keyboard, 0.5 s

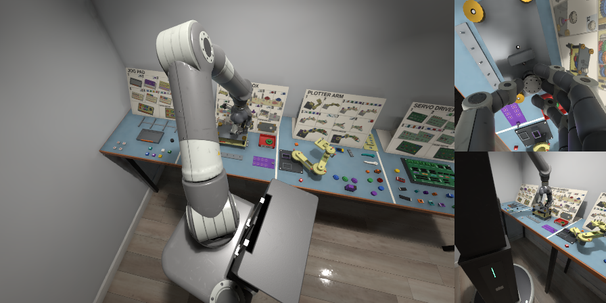R 72 740 658, 5 100 8, 55 -10 83, 28, tips 0 -22 175, 30 14 175, 0 29 179, -30 14 175. Base. Head -64 56. Camera 873, 0 83 56, 100 0 0

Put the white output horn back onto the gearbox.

> f8 x15 middle 0 -2 0
